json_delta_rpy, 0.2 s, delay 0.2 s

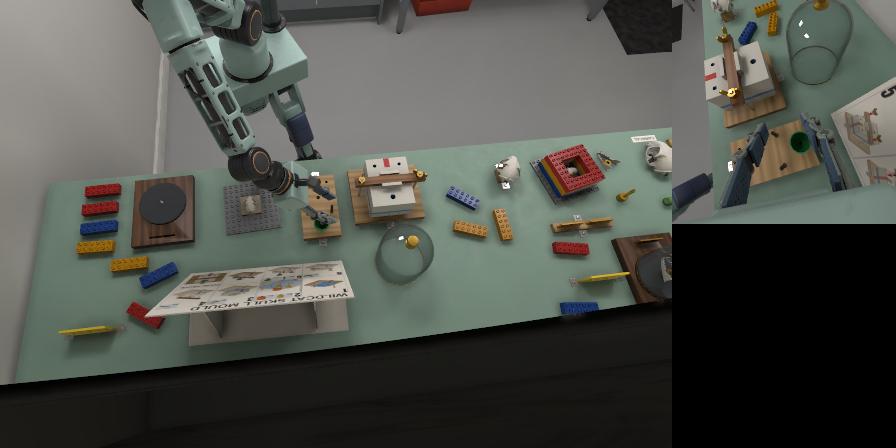R 540 -20 130, 28 52 -81, 88 -47 0, 58. Base. Camera 879 -228 1028, -30 21 -93, 51 86 3

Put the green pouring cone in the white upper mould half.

{"arm": {"position": {"x": 2.8, "y": -10.0, "z": -7.9}, "rotation": {"roll": 1.9, "pitch": -1.3, "yaw": -3.4}}}
